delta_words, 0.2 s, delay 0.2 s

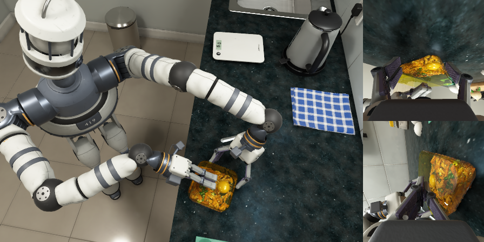R 93 795 260, 89 40 -20, -39 92 9, 0. L 150 829 302, -42 84 -34, 63 0 -78, 101. Camera 1766, 0 86 51, 100 0 0

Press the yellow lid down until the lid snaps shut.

R right 1 down 9 tipleft 1 L near 1 tipaway 0 close 1
